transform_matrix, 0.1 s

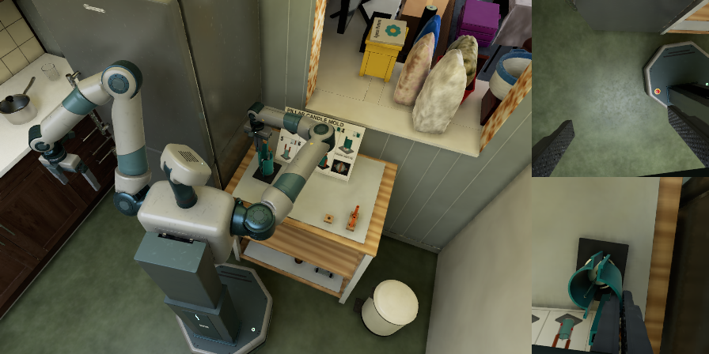R 613 -98 175, 0 0 -100, 25 97 0, 4. L 98 478 422, 1 0 -100, 0 -100 0, 128. Base. Camera -444 -397 1445, 57 14 -81, 22 -98 -2
right matrix: -0.967 0.253 0.003 0.613 0.253 0.967 0.002 -0.098 -0.003 0.003 -1.000 0.175; gripper: 0.004
left matrix: 1.000 0.000 0.006 0.098 0.000 -1.000 0.000 0.478 0.006 0.000 -1.000 0.422; gripper: 0.128
base: 0.000 0.000 0.000

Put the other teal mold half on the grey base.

right matrix: -0.967 0.254 0.004 0.611 0.254 0.967 0.003 -0.104 -0.003 0.004 -1.000 0.154; gripper: 0.000
left matrix: 1.000 0.000 0.006 0.098 0.000 -1.000 0.000 0.479 0.006 0.000 -1.000 0.422
